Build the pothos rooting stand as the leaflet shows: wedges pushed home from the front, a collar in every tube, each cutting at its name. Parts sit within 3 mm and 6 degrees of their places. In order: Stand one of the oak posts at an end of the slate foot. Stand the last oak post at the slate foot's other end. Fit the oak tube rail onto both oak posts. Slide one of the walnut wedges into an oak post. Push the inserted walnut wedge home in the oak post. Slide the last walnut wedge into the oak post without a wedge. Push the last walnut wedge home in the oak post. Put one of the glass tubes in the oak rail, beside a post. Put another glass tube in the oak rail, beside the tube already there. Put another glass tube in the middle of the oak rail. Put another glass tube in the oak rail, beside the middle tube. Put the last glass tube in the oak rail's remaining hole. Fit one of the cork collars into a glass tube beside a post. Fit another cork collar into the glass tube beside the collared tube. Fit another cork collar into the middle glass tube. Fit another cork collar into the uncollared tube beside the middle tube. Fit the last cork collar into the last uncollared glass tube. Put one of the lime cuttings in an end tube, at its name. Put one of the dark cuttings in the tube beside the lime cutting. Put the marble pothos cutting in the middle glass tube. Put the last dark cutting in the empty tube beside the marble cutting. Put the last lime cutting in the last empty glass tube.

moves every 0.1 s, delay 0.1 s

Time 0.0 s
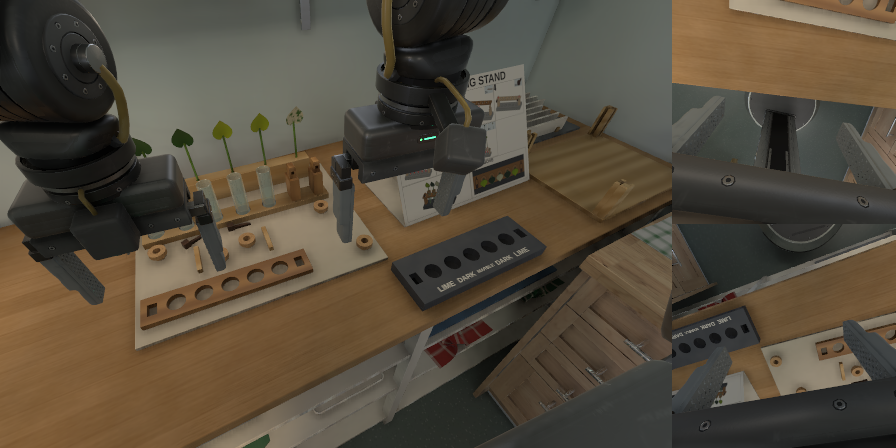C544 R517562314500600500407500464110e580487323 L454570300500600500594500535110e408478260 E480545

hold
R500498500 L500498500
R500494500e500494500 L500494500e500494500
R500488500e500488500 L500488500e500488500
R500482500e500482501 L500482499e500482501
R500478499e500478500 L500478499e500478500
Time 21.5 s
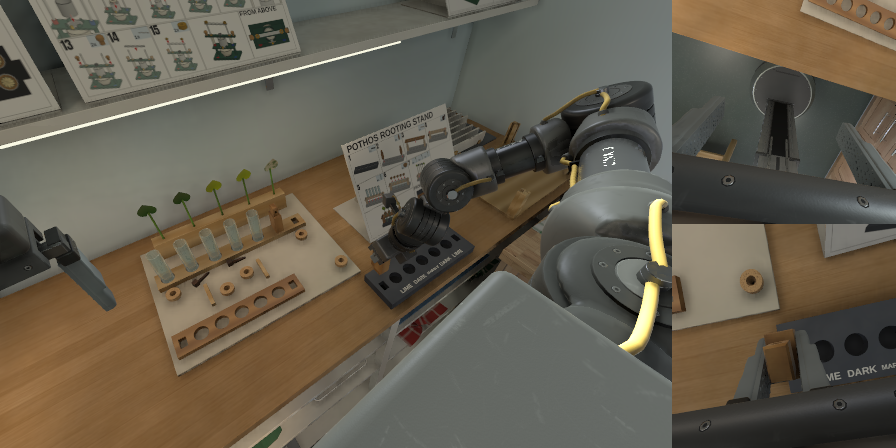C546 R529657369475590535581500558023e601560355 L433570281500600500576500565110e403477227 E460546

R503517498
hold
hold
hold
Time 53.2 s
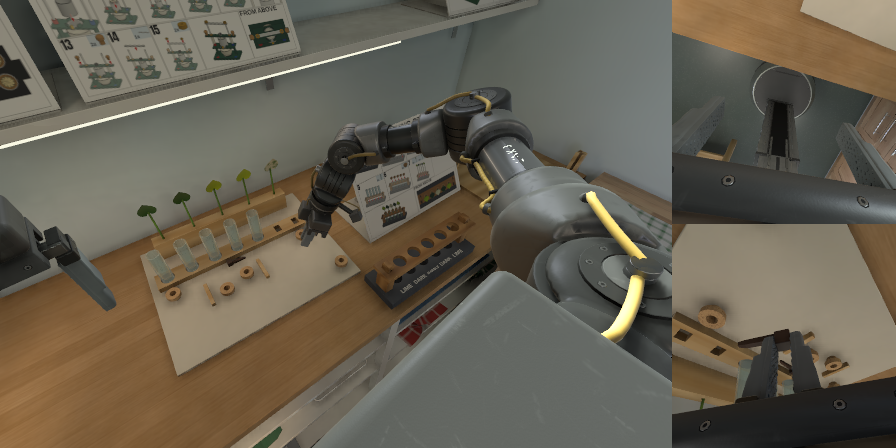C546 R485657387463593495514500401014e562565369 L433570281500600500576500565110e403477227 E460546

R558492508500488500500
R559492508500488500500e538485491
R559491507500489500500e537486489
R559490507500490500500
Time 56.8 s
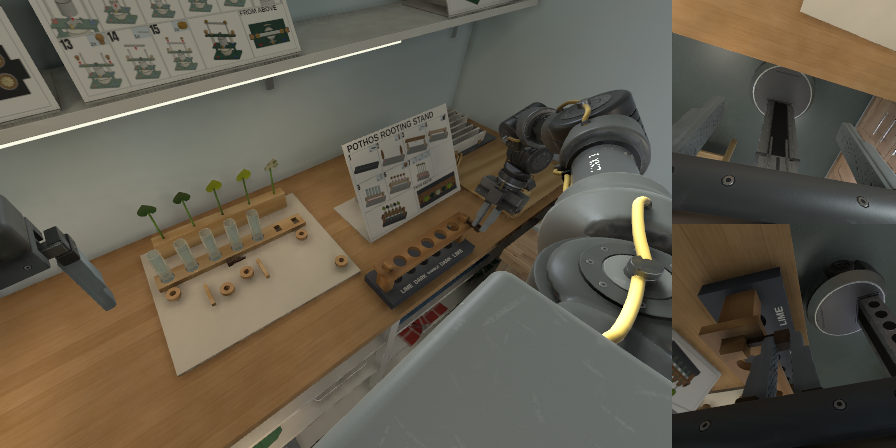C546 R595656398469593479559502420014e597562357 L433570281500600500576500565110e403477227 E460546

R498499502
R496499505
R495499506
R496500506
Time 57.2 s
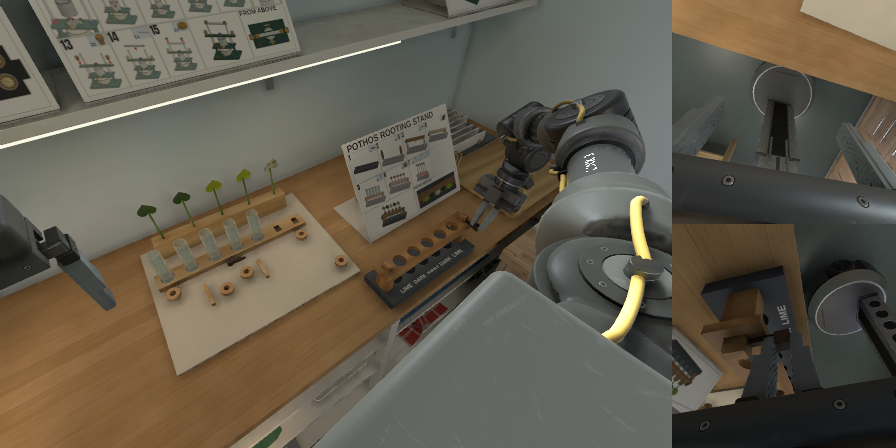C546 R594656399469593479559502420014e595563358 L433570281500600500576500565110e403477227 E460546

R497500504499500500500
R499501502499500499500
hold
R500500500
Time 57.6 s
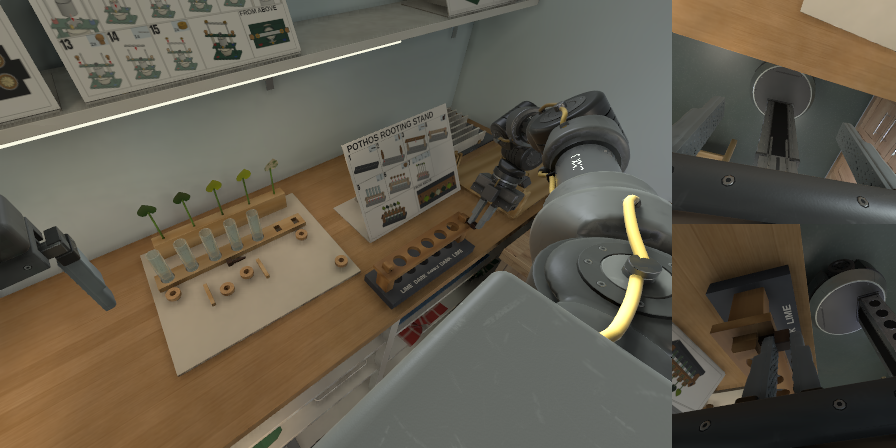C546 R593656400470593478560500420014e592564360 L433570281500600500576500565110e403477227 E460546

hold
hold
R500500500500500500510
R500500500500500500508
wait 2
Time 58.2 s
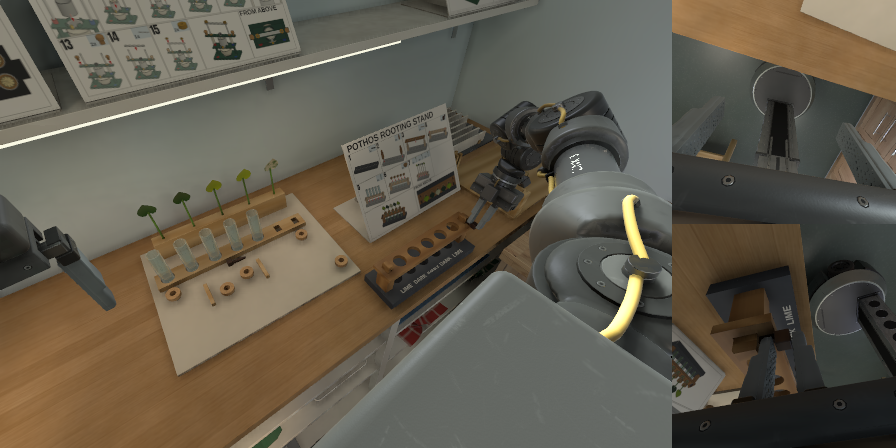C546 R593656401470593478560500420022e591564360 L433570281500600500576500565110e403477227 E460546

R500496499
R501489497
R505487491
R510491483
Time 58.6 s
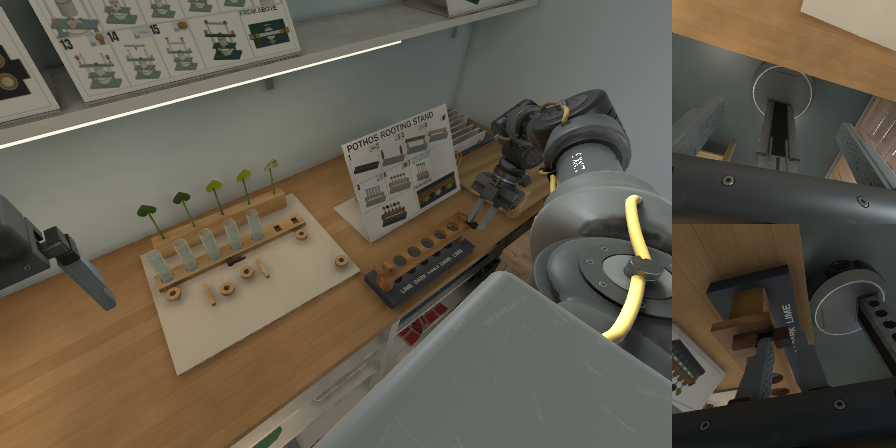C546 R594653399470593478559500420022e595561358 L433570281500600500576500565110e403477227 E460546

R512501481
R509509486
R502513495
R497511503
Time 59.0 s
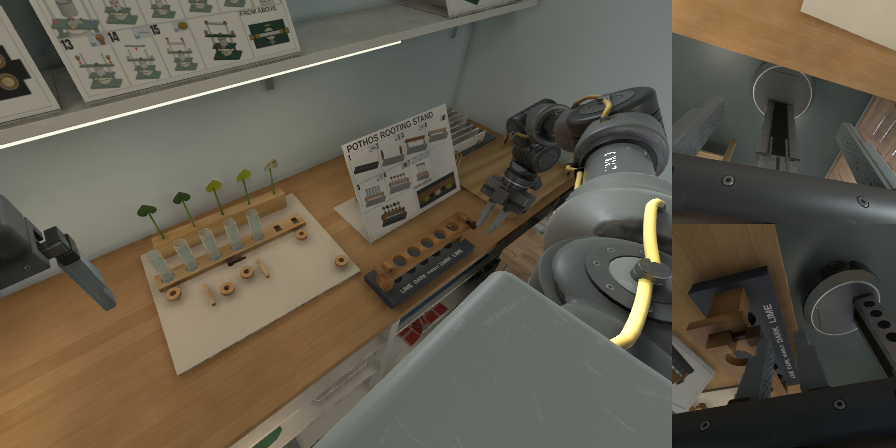C546 R597655394470593478560500420022e601561355 L433570281500600500576500565110e403477228 E460546

R493506509
R491502512
R492500510
hold
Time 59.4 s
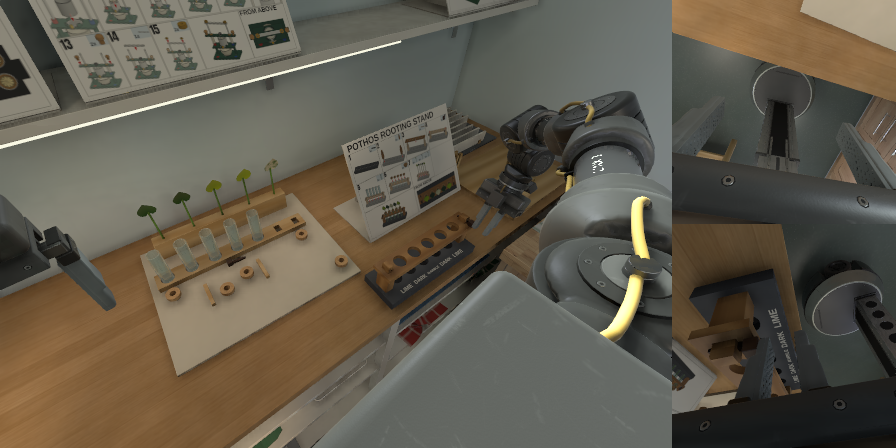C546 R595657397470593478559500420022e596563357 L433570281500600500576500565110e403477227 E460546

hold
hold
hold
hold
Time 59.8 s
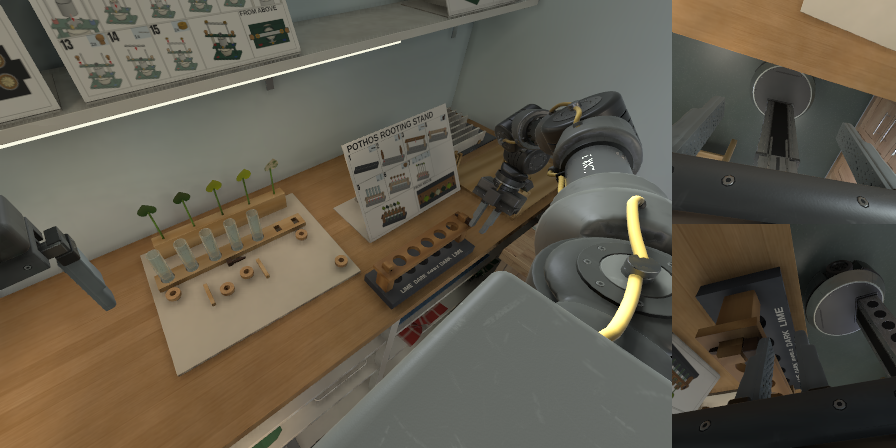C546 R595657398470593478560500420022e595563358 L433570281500600500576500565110e403477227 E460546

hold
R501490498
R501480495
R493476492501498499500
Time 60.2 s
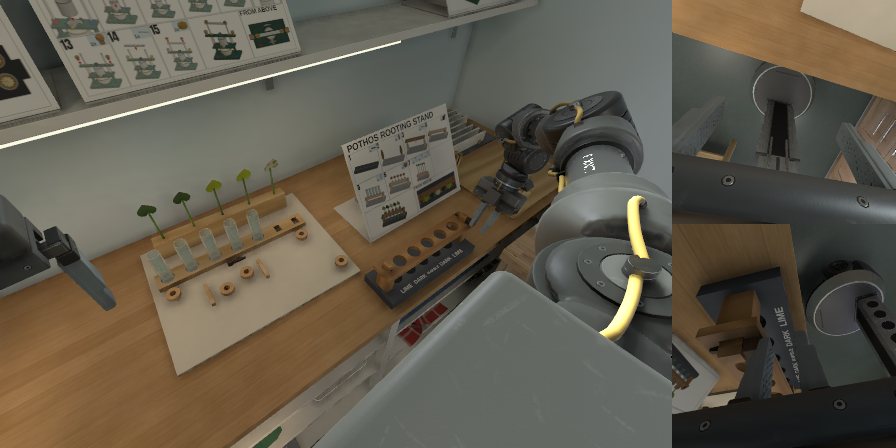C546 R595655398470593478560500420022e598561357 L433570281500600500576500565110e403477227 E460546

R480478490502496497500
R463483489503493496500
R451487488504491494500
R444491489505489494500
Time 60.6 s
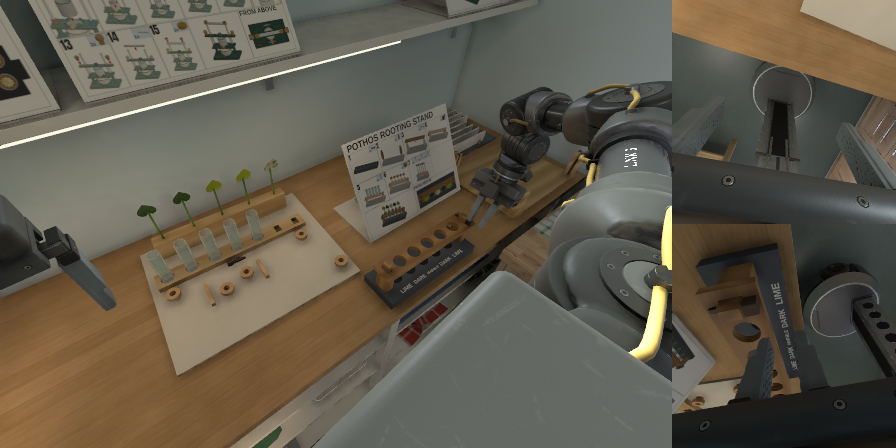C546 R582647393477595480566500425022e606555351 L433570281500600500576500565110e403477227 E460546

R443494491506489494500
R442497493506488495500e487494512
R442499493506487495500e479493518
R442501494506486495500
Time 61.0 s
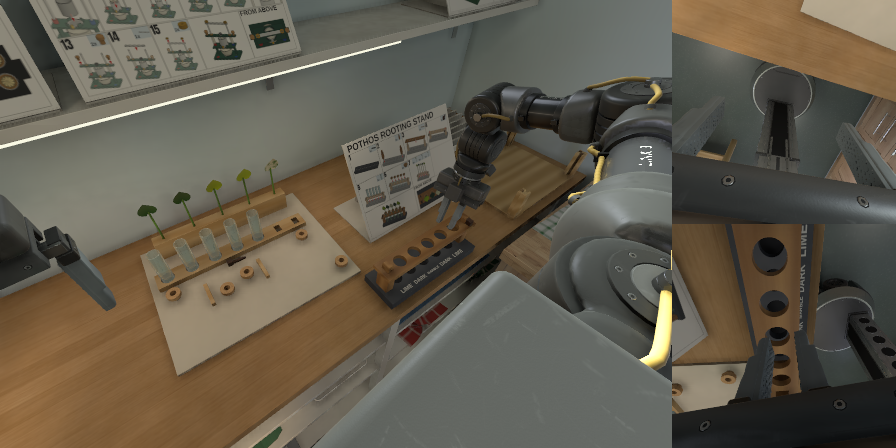C546 R560645390488598485577500437022e601553354 L433570281500600500576500565110e403477227 E460546

R442503495507486495500
R442504497508485495500
R442505498508484495500
R442507498508484496500
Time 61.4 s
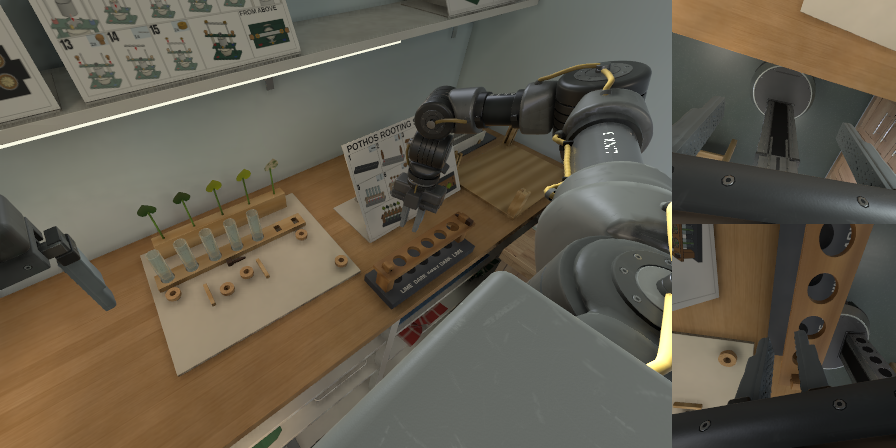C546 R540646389496600493587500451022e586552363 L433570281500600500576500565110e403477227 E460546

R441508498509483496500
R442507499509483497500e447498517
R441507498510482498500
R441507498510482498500
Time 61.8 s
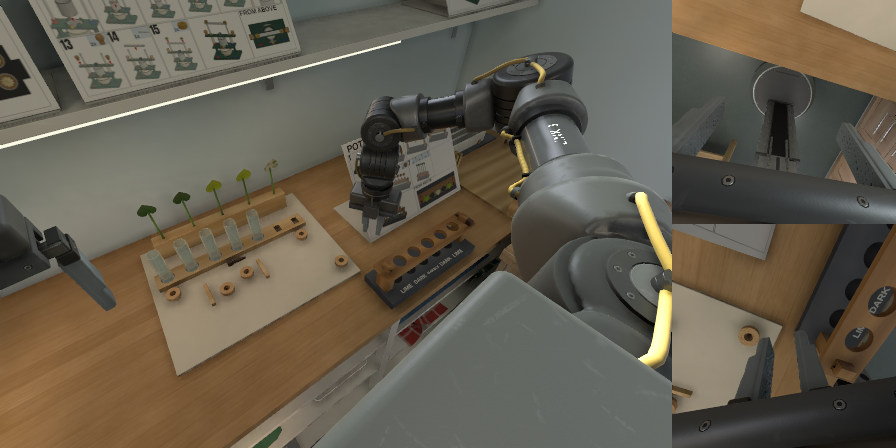C546 R517650388502600505596500473022e565552370 L433570281500600500576500565110e403477227 E460546

R440507496511482498500
R440505496511483499500
R440505495511483500500
R440505495511484500500
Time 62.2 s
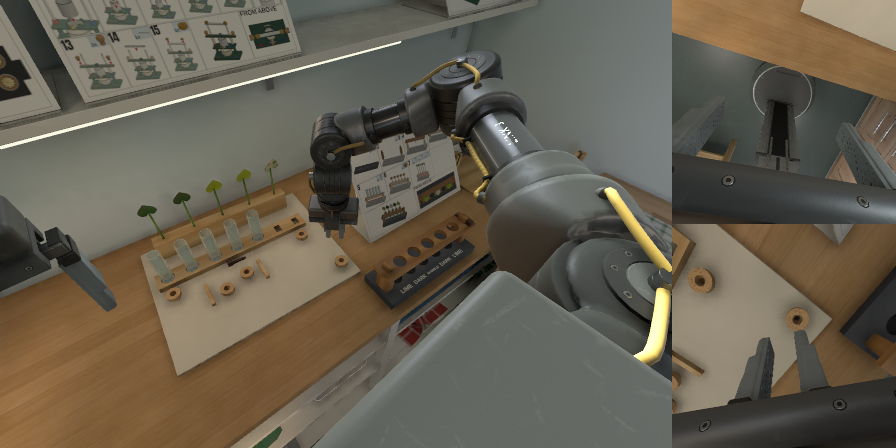C546 R490653386500598521600500500022e543555371 L433570281500600500576500565110e403477227 E460546

R440505495511484501500e448505494
R440505495510484502500e450504491
R440505496510484502500
R439506497510484503500
